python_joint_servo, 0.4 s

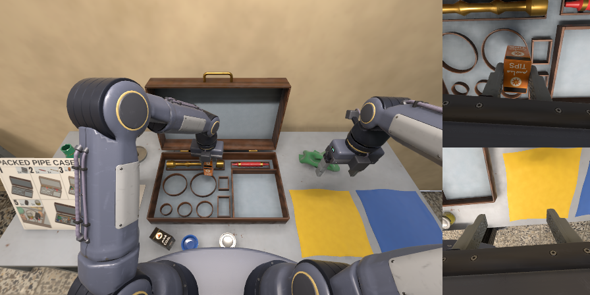R joints 1 1 -11 111 -21 64 -3, 352 -334 302, 0 0 -100, 0 -100 0, 87. L joints -26 49 -8 93 -18 46 27, 480 48 150, 0 0 -100, -11 -99 0, 33. Torso joints 593. Base. Head 0 52. Camera 48 -1 800, 62 0 -78, 0 -100 0
right.servo_j([0.022, 0.025, -0.194, 1.945, -0.373, 1.120, -0.061])
right.gripper.move(0.087)
left.servo_j([-0.452, 0.857, -0.141, 1.630, -0.313, 0.808, 0.476])
left.gripper.move(0.033)
torso.move(0.593)
base.move(0.000, 0.000, 0.000)
head.move(0.000, 0.901)

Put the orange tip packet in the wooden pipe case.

left.servo_j([-0.545, 1.002, -0.155, 1.585, -0.273, 0.734, 0.649])
left.gripper.move(0.031)
